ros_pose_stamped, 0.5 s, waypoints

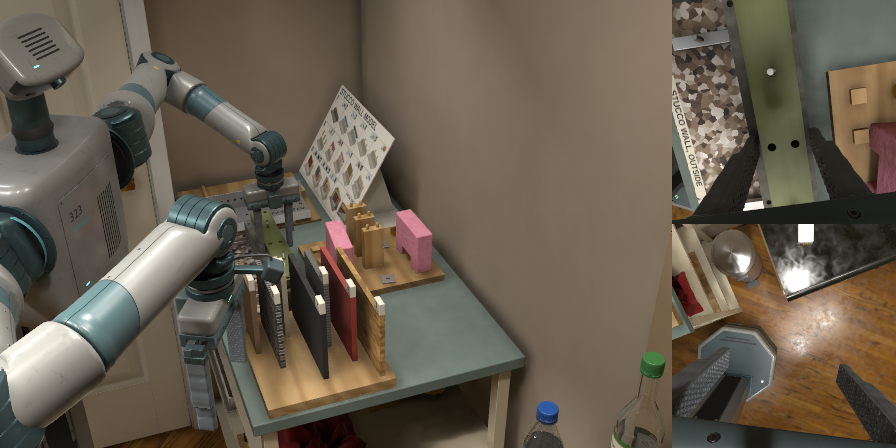R 439 -282 380, 0 0 -100, 0 -100 0, 128. L 274 558 83, 0 0 -100, 88 48 0, 60. Base. Camera 785 -1100 1146, -18 84 -51, 98 19 -4
right_pose: {position: {x: 0.4392, y: -0.2818, z: 0.3795}, orientation: {x: -1.000, y: 0.000, z: 0.001, w: 0.000}}
right_gripper: {position: 0.1280}
left_pose: {position: {x: 0.2737, y: 0.5576, z: 0.0830}, orientation: {x: -0.509, y: -0.861, z: -0.001, w: 0.002}}
left_gripper: {position: 0.0597}
base: {forward: 0.0000, left: 0.0000, turn_left: 0.000}

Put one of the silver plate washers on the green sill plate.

right_pose: {position: {x: 0.4390, y: -0.2820, z: 0.3796}, orientation: {x: -1.000, y: 0.001, z: 0.001, w: 0.000}}
left_pose: {position: {x: 0.2924, y: 0.5777, z: 0.1834}, orientation: {x: -0.509, y: -0.861, z: -0.002, w: -0.002}}
left_gripper: {position: 0.0400}
base: {forward: -0.0001, left: 0.0001, turn_left: 0.000}
